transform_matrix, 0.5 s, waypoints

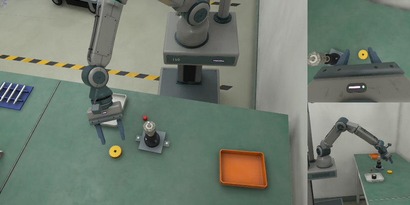R 656 -251 919, 58 20 -79, 31 -95 -1, 58. Camera 994 -3 1702, -53 -13 -84, -11 99 -8
matrix: 0.754 0.314 0.578 0.656 0.241 -0.949 0.201 -0.251 0.612 -0.012 -0.791 0.919; gripper: 0.058

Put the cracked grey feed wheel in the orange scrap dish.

matrix: 0.737 0.369 0.567 0.621 0.286 -0.930 0.233 -0.170 0.613 -0.009 -0.790 0.991
